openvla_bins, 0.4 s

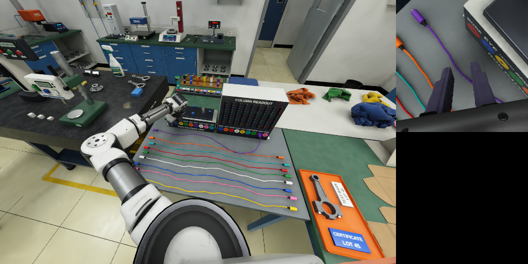R -156 -59 825, -29 39 88, 65 -59 48, 24. Base. Camera 679, 0 -67 -74

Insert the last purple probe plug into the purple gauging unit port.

56 127 148 130 103 98 55 128 128 128
